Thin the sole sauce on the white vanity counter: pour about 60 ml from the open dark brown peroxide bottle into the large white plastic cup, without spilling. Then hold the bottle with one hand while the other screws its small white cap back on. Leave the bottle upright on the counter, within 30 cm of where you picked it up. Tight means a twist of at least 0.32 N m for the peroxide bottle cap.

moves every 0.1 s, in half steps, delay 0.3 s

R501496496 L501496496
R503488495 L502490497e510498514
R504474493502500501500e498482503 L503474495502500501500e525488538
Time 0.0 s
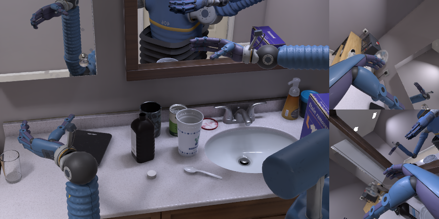C533 R539688635410494458457505590116t515473639i523611642m506611642r489611637e715688605 L420703546491495599598482509116t515527639i523389642m506389642r489389637e459821470

R504456493e497462501 L504454493e536470554
R504444493e494450501 L504444493e538456555
R503442495e493448503 L503442495e537450549
R501450496e492450504 L499450497e535456538
R497456498e491452506 L497458498e533460530
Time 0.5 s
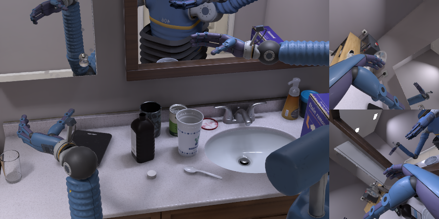C533 R540680635410493458457504590116t515473639i523611642m506611642r489611637e716681603 L421694545491494599598483508116t515527639i523389642m506389642r489388637e465815479

R497458498e493454507 L497462498e531462528
R497458498e493456507 L497460498e534460532
R498462499e493456507 L498464499e537464535
R498474499e492458509 L498478499e542474531
R498492499498500499500e492476509 L498494499e534490528
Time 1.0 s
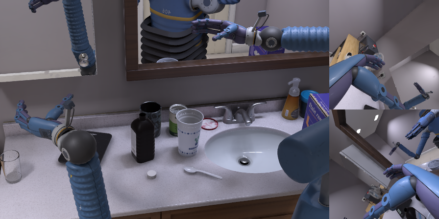C533 R540668635410493457457504590116t515473639i523611642m506611642r489611637e715668603 L420683545491495599598483508116t515527639i523389642m506389642r489388637e473802488

Re494496508 Le519498518
hold
L499492494500500500500
hold
hold
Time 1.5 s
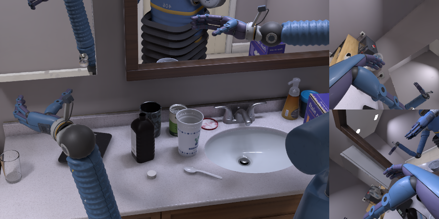C533 R539666635410493458457505590116t515473639i523611642m506611642r489611637e714662603 L420681546491495599598483508116t515527639i523389642m506389642r489388637e479799494

Rr500497500
R501496496r499476498
Rr500435479
Ri501500500r501428449
R501494496r502451442
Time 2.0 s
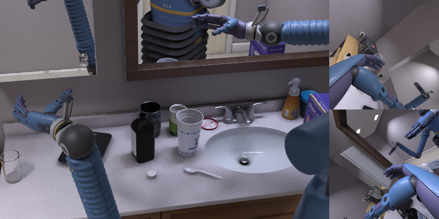C533 R540666635410493458457505590116t515473639i523611642m506611642r489603637e714662603 L420681546491495599598483508116t515527639i523389642m506389642r489388637e479799494

Rr502485462
hold
Rr501500493
R501496496r500501494
R500500493503498499500
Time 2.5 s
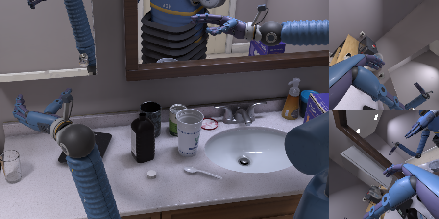C533 R539666635410493458457505590116t515473639i524611642m506611642r491531576e714661603 L420681546491495599598483508116t515527639i523389642m506389642r489388637e479799494

R499508490507496497500t500501500
R496516488512494496500t500505502i500498500m500497500r500500499
R495526482515490496500t500502501m500498500r500499500
R492536476519486493500t500501501i500498500m500498500
R492546473523482491500t500501500i500499500m500498500r500500501
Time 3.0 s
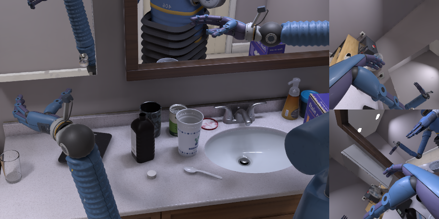C533 R539668634411497455455501589116t515474639i524610642m506610642r491532570e715665606 L420681546491495599598483508116t515527639i523389642m506389642r489388637e479799494

R490550469528480490500t500503501m500499500
R490556469528480490500t500512504i500494501m500494500r500501498e480646583
R491556467531478490500t500502501i500499500m500498500r500500499e475614563
R490554464531478490500t500501500i500497500m500496500e474582545
R490554462531478490500t500498499i500501499m500499500r500500501e474560535
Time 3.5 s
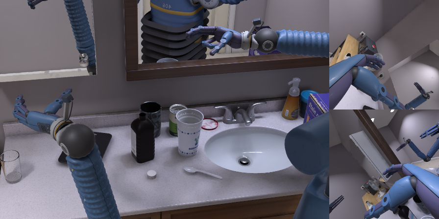C533 R536684626421517442440485578107t515483642i524605643m506605642r491532570e713694625 L420681546491495599598483508116t515527639i523389642m506389642r489388637e479799494

R490556462528478490500t500509502i499495500m500494500r500500499e474542528
R489556463528478490500t500500499i500499500m500498500r500500501e473524523
R489556463531478490500t500501499i500496500m500496500
R489558463531478490500t500499499i500496500m500497500r500500501
R489556463529480488500t500503500m500495500
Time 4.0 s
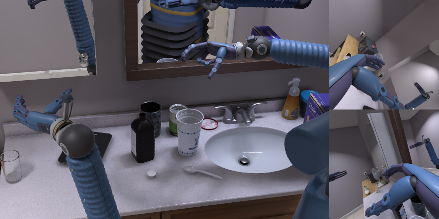C533 R534700618434539436425474561100t515486643i523602642m506600642r491531570e707707633 L420680546491495599598483508116t515527639i523389642m506389642r489388637e479798494

R487556462529480488500t500503500i500495500
R485556461531478490500t500509502m500496500r500500498
R483560464531478490500t500499500i500499500m500499500r501500500
R481562468529478488500t500499502i500498500m500496500r500500501
R475564473529480489500t500499499i500496500r500500501
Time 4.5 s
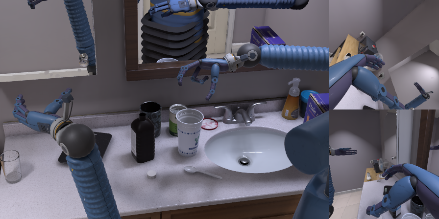C533 R532717609452563439412468536091t515489642i523596642m506595642r491531570e699704636 L420680546491495599598483508116t515527639i523389642m506389642r489388637e479798494

R467568478531480490500t500501501i500495500m500496500
R458574484531478490500t500507498i500495500
R453578488529478489500t500511502i500496500m500495500r500500498
R447582493528480490500t500525503i499489499m500488498r500500496
R444582494530480491500t500500499i500498500m500498500r500500501
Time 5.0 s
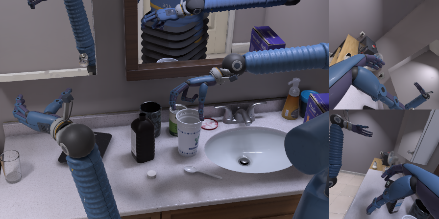C533 R525737604470582451405471509086t515489643i523591642m506590642r491531571e684695639 L420680546491495599598483508116t515527639i523389642m506389642r489388637e479798494

R443584495531480490500t500494497i501499500m501500500r500500502
R444584494531480490500i501500500m501501501
R444584494531480490500t500499499m500498500
R444584494530480491500t500503500i500496500m500497500
R446578495528480490500
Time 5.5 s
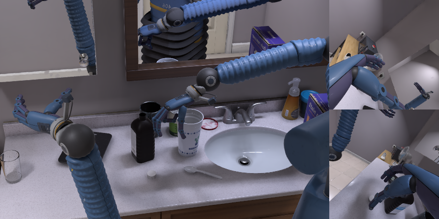C533 R511762604487595472403482484075t515495642i524585642m507585642r491531570e657687642 L420681546491495599598483508116t515527639i523389642m506389642r489388637e479798494

R453572495527482492500t500505501i500497500m500497500
R463558494523486494500t500506502i500497500m500497500
R472544495517490497500t500514503i499493499m500493499r500500497 L502496497
R482528495511492498500t500501500i500500501m500499500r499500500
R488516497507496497500t500498499i500502501m500502501r500500501
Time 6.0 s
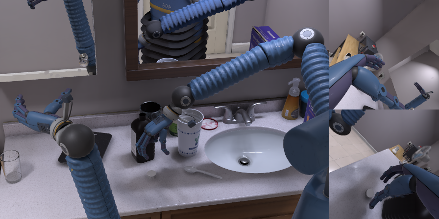C533 R498783605498600494407496464064t515501643i524580642m506580642r491531570e630682640 L420681546491495599598482508116t515527639i523389642m506389642r489388637e479798494

Rm500503501
hold
hold
hold
hold
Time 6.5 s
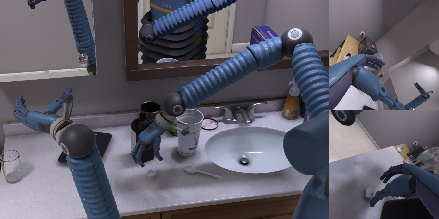C533 R495788605500600500408500461061t515503643i524580643m506580642r491531571e624682639 L420680546491495599598483508116t515527639i523389642m506389642r489388637e479798494

R501496496
R502494494
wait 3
R501504498
R501514498t500501500i500498500m500498500e484510502
R501530498t500503500i500498499m500498499r500500499e477512502
R501544498502500501500t500509502i500495499m500495499r500501497e473520504
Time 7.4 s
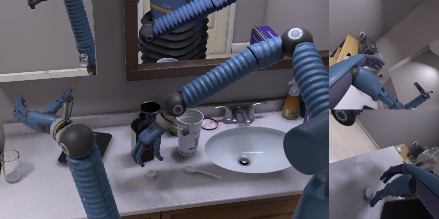C533 R495788605500600500408500461061t515503643i524580643m506580642r491531571e624681639 L420680546491495599598483508116t515527639i523389642m506389642r489388637e479798494

R501550498t500502500i500497500m500497500r499500500e472526505
R501548498t500502500m500499500r500500501e475524505
R501536498t500508501i500496500m500496500r500500499
R502526497t500502500i500497500m500497500r500500501
R501516496t500503501m500498500r500499500
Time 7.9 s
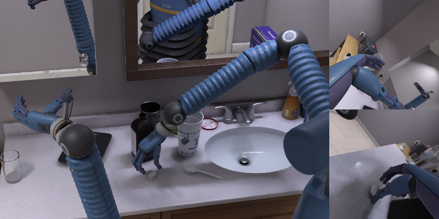C533 R495800605500600500408500461053t515508644i524575642m506575642r491532570e619684639 L420681546491495599598483508116t515527639i523389642m506389642r489388637e479798494

R501508496t500498499m500499500r500500501
R501502498
Rt500499499
hold
Rt500502500i500498500m500499500
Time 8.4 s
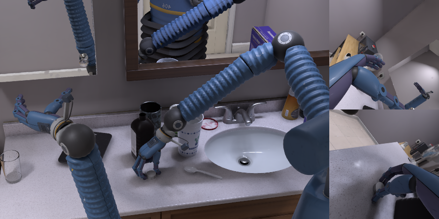C533 R495804605500600500408500461046t515511644i524572642m506572642r491532570e617685639 L420680546491495599598483508116t515527639i523389642m506389642r489388637e479798494

Rt500505500i500495500m500496500
hold
Rt500505500i500495500m500496500
Rt500505500i500495500m500496500
Ri500494500m500496500
Rt499500500i500500499m500496500
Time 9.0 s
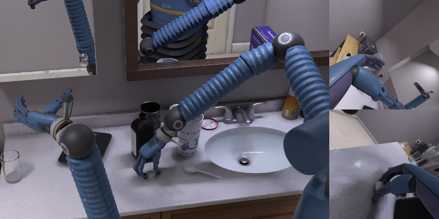C533 R495804605500600500408500461039t515514644i524569642m506568642r491532570e617685639 L420680546491495599598483508116t515527639i523389642m506389642r489388637e479798494

Rt500505501i499497499m500499500
Rt500514501i499493498m500496498r500500497
Rt501523501i499489498m500493497r500500496
Rt501525500i499490497m500492496
Ri498489497m500492497r500501496
Rt502524500m499491497
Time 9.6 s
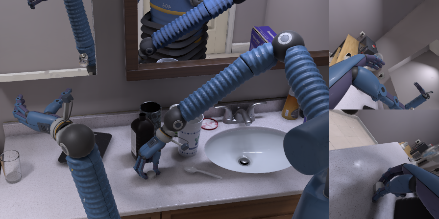C533 R495804605500600500408500461035t515515644i524566642m506564642r491532568e617685639 L420680546491495599598483508116t515527639i523389642m506389642r489388637e479798494

Rr500501497
Rr500501497
hold
R499496497r500501497 L502502501e498508489
R499490497 L506508506499504502500e492516473
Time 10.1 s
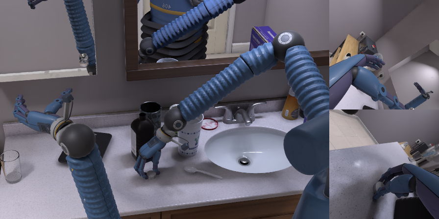C533 R495804605500600500408500461033t515516644i524566642m506563641r491533562e617685639 L420680546491495599598483508116t515527639i523389642m506389642r489388637e479798494

R501478496500498500500i498488496r500501497 L512520515495508504500e484524456
R505462496500494500500 L517530526493510507500e480530441
R509444497500490500500 L521542536492514509500e476536421
R513430499500486500500 L528550545492518512500e470536405
R516418498500480500500 L532560553489520512500e467530396
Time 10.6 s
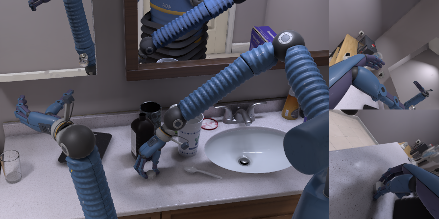C533 R495801605500600500408500460032t515518645i524567643m505564642r491535559e619686640 L422684549494497600599485505116t515527639i523389642m506389642r489388637e475802486

R520410499500474500500 L532570560487522513500e483530421
R524402500500470500500 L534568561488522514500e504528459
R532402500500468500500 L534570564488524514500
R540406501499470497500 L534570564488524514500
R547410502499472497500 L534568561487522513500
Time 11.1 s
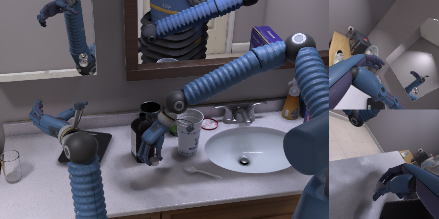C533 R499781605499600500417500444032t515518645i524567643m505564642r491535558e633690644 L430701564511508599599495490116t515527639i523389642m506389642r489388637e470810466

R557420502500474500500 L534568561487522513500
R565428503500474500500 L534568561488522514500
R577436504499478497500 L534568564488522514500
R584440504499480497500 L536568565488522514500
R589446504501482498500 L537568563487522513500
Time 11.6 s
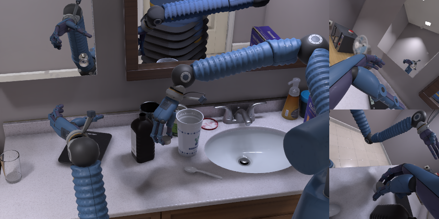C533 R514757607499600501437500423032t515518645i524567643m505564642r491535558e647692645 L441723583530523592594506467116t515527639i523389642m506389642r489388637e474815463

R590446505500482500500t501521500r500501500 L535566562487522513500
R590448505499482497500 L535566562487522515500
R590448505499482497500 L534566564488522514500e496490509
R590448505499482497500 L534566564488522514500e475472495
R589448504499484497500 L532566563488520514500e474468499
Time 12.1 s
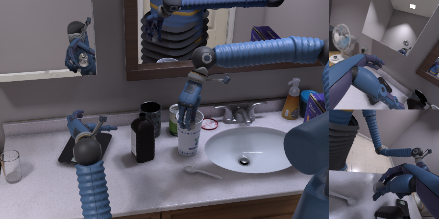C533 R535744608499600501450500413032t515518645i524567643m505564642r491535558e667695644 L450741599543537582586512450116t515527639i523389642m506389642r489388637e475816465

R583450503501484498500 L531562557487518513500
R575456503501486498500 L530556552488518511500
R561464503499488497500 L526544544492516509500
R548470501499490497500 L520534535494512508500e493480514
R532478500 L514522522497508505500e482474502
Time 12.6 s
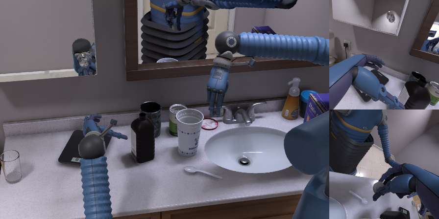C533 R558731610499600501464500407032t515518645i524567643m505564642r491536558e684701641 L460760615552552568573515433116t515527639i523389642m506389642r489388637e471810468

R518484498501496498500 L506512509498504503500e482478498
R509492497 Le492488502
L501498498
L501496498
hold
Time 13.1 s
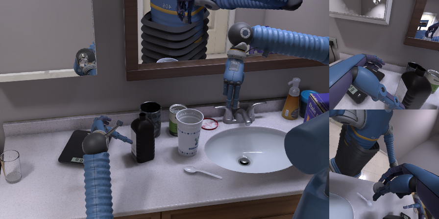C533 R568726611500600501471500404032t515518645i524567643m505564642r491536558e689703640 L464768622555557561566515426116t515527639i523389642m506389642r489388637e468806468

hold
hold
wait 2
R499496494 L502494494
L500492493
hold
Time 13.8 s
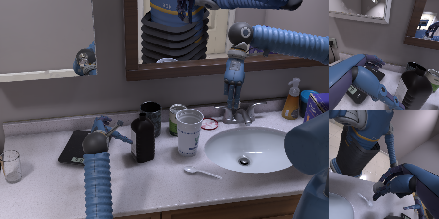C533 R568726611500600501471500404032t515518645i524567643m505564642r491536558e689703640 L464768623555557561566515426116t515527639i523389642m506389642r489388637e468806469

hold
hold
L507500500
L514506505500502500500
L524516511
L532524517500504500500
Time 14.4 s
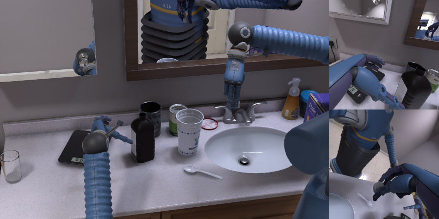C533 R568726611500600501471500404032t515518645i524567643m505564642r491536558e688702640 L464767622555557561566515426116t515527639i523389642m506389642r489388637e468806468

L543532522500506500500e513510513
L548534522t500499500i500501500m500501500r500501500e498494503
L546534521500504500500t500496502i500503501e499496504
L543530519t500499500i500501500r500501500e511508512
L541530518t500497501r500503500
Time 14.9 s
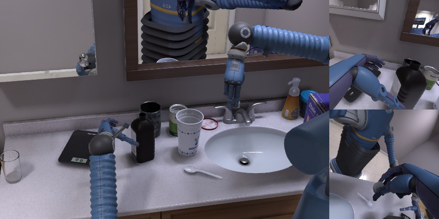C533 R568726611500600500471500404032t515518645i524567643m505564642r491536558e688702640 L472774627557557559563515424116t515527639i523389642m506389642r489388637e470807470

L536524515t500498501i500500499m500502500r500502500
L528518512m500501500r500503500
L523516508t500497501i500508500m500508500r500507500
L518510505t500496501r500506500
L512506503
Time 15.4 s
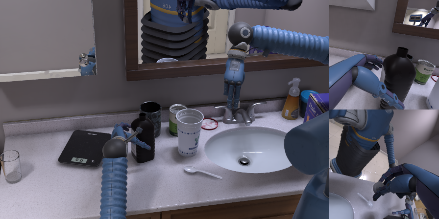C533 R568726611500600501471500404032t515518645i524567643m505564642r491536558e688702640 L483783632558558558562515423116t515523640i523391642m506391642r490391637e474811472

hold
hold
Li500502500m500502500r500502500
Lt500496500i500505500m500505500r500505500
Li500505500m500505500r500505500
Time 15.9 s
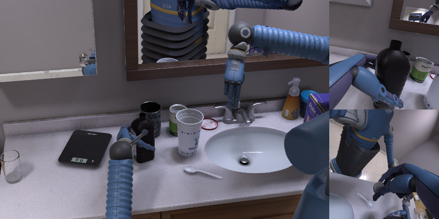C533 R568726611500600501471500404032t515518645i524567643m505564642r491536558e688702640 L486786634558557558562515423105t515518642i523399642m506398642r490398637e476812473

Lt499496499i500505500m500505500r500505500
Lt499497501i500505500m500505500r500505500
Lt499497502i500505500m500505500r500505500
Lt500494500i500505500m500505500r500505500
Lt500494499i500505500m500505500r500505500
Li500505500m500505500r500505500
